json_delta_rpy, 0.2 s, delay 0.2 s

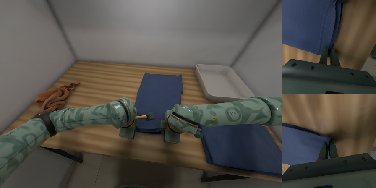R 398 -73 799, 22 11 -97, -98 1 -22, 9. L 394 64 798, 21 -12 -97, -98 1 -21, 10. Base. Head 7 47. Camera 194 9 1259, 67 8 -74, 12 -99 0

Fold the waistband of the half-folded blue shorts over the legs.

{"right": {"grip": 0.05}, "left": {"grip": 0.05}}
